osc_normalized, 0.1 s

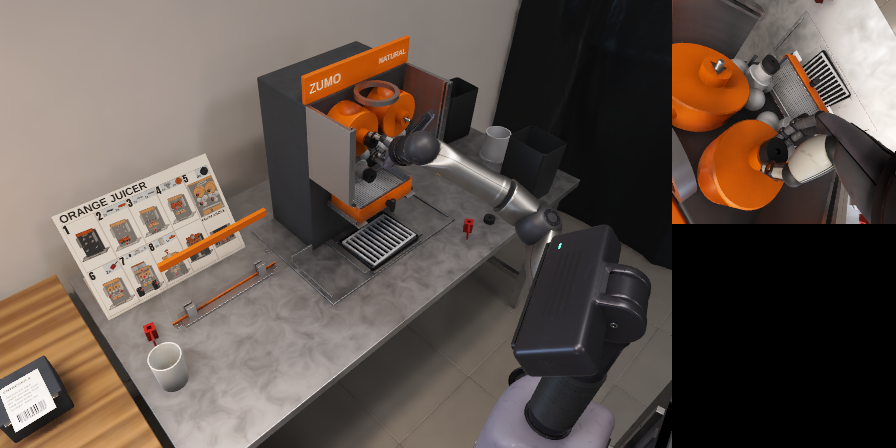R 642 -358 1122, 99 -17 0, -4 -27 -96, 27, tips 14 17 104, 20 56 105, 5 55 105, -9 36 47. Base. Camera 80 476 1775, 47 -57 -68, -78 -63 0

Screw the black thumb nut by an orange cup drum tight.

[0.001, 0.005, 0.000, 0.321, -0.044, 0.001, 0.71, 0.000, 0.000, 0.000, 0.000, 0.000, 0.000, 0.000, 0.000, 0.000, 0.000, 0.000, 0.000, 0.000, 0.000, 0.000]
